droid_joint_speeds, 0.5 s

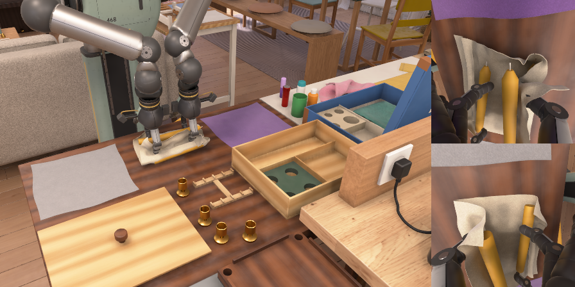R joints 100 20 -116 83 -71 22 -19, 542 -118 838, -18 4 -98, -97 15 18, 54, tips 0 -38 144, 23 102 129, 0 34 146, -23 102 129. L joints 106 -5 -131 70 -58 36 -23, 561 3 841, -14 3 -99, 98 -16 -14, 32, tips 0 27 143, 23 -103 129, 0 -22 146, -23 -98 133. Torso joints 676. Base. Camera 1503 -515 1505, -70 46 -55, 55 83 0

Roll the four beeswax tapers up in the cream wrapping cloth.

[0.00, 0.01, 0.01, 0.03, 0.00, -0.01, 0.02, 0.55, 0.000, 0.011, 0.003, 0.000, 0.000, 0.000, 0.000, 0.000, 0.000, 0.000, 0.000, 0.000, 0.01, 0.01, 0.01, 0.03, -0.01, -0.01, 0.02, 0.80, 0.000, -0.003, 0.000, 0.000, 0.000, 0.000, 0.000, 0.000, 0.000, 0.000, 0.000, 0.000, 0.001, 0.000, -0.001, -0.001]
